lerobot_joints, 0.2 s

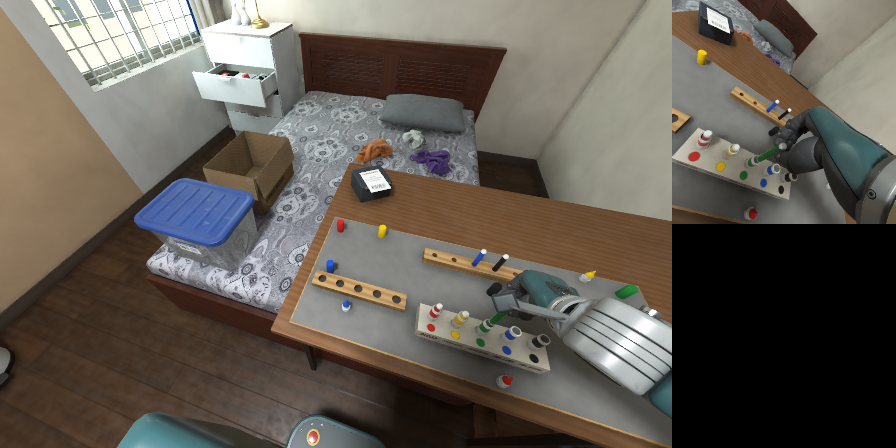R joints 32 81 -46 141 35 -71 69, 421 -239 974, 10 -2 -100, 99 -7 10, 2, tips 16 39 124, 25 56 125, 5 56 124, -10 43 56, -22 42 51. Torso joints 726. Base. Camera 126 19 1445, 63 20 -75, 31 -95 0
{"j1.pos": 32.5, "j2.pos": 80.6, "j3.pos": -46.0, "j4.pos": 141.5, "j5.pos": 34.9, "j6.pos": -70.7, "j7.pos": 69.4, "grip.pos": 2, "thumb_x.pos": 15.7, "thumb_y.pos": 39.5, "thumb_z.pos": 123.5, "index_x.pos": 24.8, "index_y.pos": 55.6, "index_z.pos": 124.9, "middle_x.pos": 5.3, "middle_y.pos": 56.5, "middle_z.pos": 124.5, "ring_x.pos": -9.7, "ring_y.pos": 43.3, "ring_z.pos": 55.7, "little_x.pos": -22.1, "little_y.pos": 42.2, "little_z.pos": 50.9, "t1.pos": 726.2, "forward.pos": 0.0, "left.pos": 0.0, "turn_left.pos": 0.0}

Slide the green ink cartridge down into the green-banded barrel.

{"j1.pos": 31.2, "j2.pos": 80.6, "j3.pos": -46.7, "j4.pos": 141.1, "j5.pos": 32.7, "j6.pos": -69.3, "j7.pos": 70.4, "grip.pos": 0, "thumb_x.pos": 16.7, "thumb_y.pos": 56.2, "thumb_z.pos": 116.6, "index_x.pos": 21.8, "index_y.pos": 44.8, "index_z.pos": 120.4, "middle_x.pos": 5.3, "middle_y.pos": 48.4, "middle_z.pos": 120.4, "ring_x.pos": -9.8, "ring_y.pos": 43.5, "ring_z.pos": 55.5, "little_x.pos": -21.5, "little_y.pos": 41.5, "little_z.pos": 51.6, "t1.pos": 726.2, "forward.pos": 0.0, "left.pos": 0.0, "turn_left.pos": 0.0}
